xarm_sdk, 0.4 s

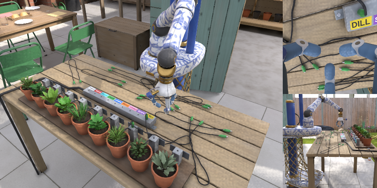R 489 303 118, 0 1 -100, -70 -72 -1, 32, tips 0 -24 132, 21 12 132, -21 12 133. Base. Camera 1142 674 736, -64 -50 -58, -60 80 -1
arm.set_servo_cartesian([488.7, 302.8, 118.3, -179.6, 0.7, -44.3])
arm.set_gripper_position(194)
arm.move_thumb(0.0, -24.0, 132.4)
arm.move_index(21.0, 12.4, 132.4)
arm.move_middle(-21.0, 12.0, 132.6)
base.move(0.0, 0.0, 0.0)

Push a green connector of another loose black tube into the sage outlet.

arm.set_servo_cartesian([489.0, 302.7, 118.4, -179.6, 0.7, -44.3])
arm.set_gripper_position(192)
arm.move_thumb(0.0, -24.2, 132.3)
arm.move_index(21.5, 12.8, 132.4)
arm.move_middle(-20.7, 12.7, 132.5)
base.move(-9.1, 11.2, 0.0)
